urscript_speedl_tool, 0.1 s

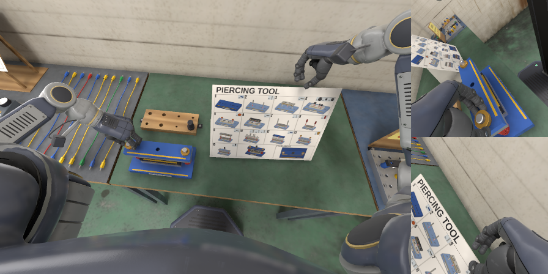R 284 370 380, 0 100 0, -37 0 93, 17, tips 15 31 125, 23 63 125, 6 63 125, -10 40 66, -21 39 60. L -270 560 268, 0 100 0, -99 0 14, 23, tips 14 -27 125, 24 -65 126, 6 -65 125, -10 -42 56, -22 -42 51. Base. Head 8 62. Camera 694, 0 88 47, 100 0 0

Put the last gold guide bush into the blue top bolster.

speedl(in_tool([0.000, 0.000, 0.000, 0.00, 0.00, 0.00]), a=5) # right
rq_move(209) # right
set_thumb([0.000, 0.000, 0.000]) # right
set_index([0.000, 0.000, 0.000]) # right
set_middle([0.000, 0.000, 0.000]) # right
set_ring([0.000, 0.000, 0.000]) # right
set_little([0.000, 0.000, 0.000]) # right
speedl(in_tool([0.000, 0.000, 0.004, 0.00, 0.00, 0.00]), a=5) # left
rq_move(233) # left
set_thumb([-0.013, 0.052, 0.015]) # left
set_index([0.004, -0.024, 0.011]) # left
set_middle([0.001, -0.013, 0.010]) # left
set_ring([0.000, 0.000, 0.000]) # left
set_little([0.000, 0.000, 0.000]) # left
set_base([0.000, 0.000, 0.00])
set_head([0.00, 0.00])
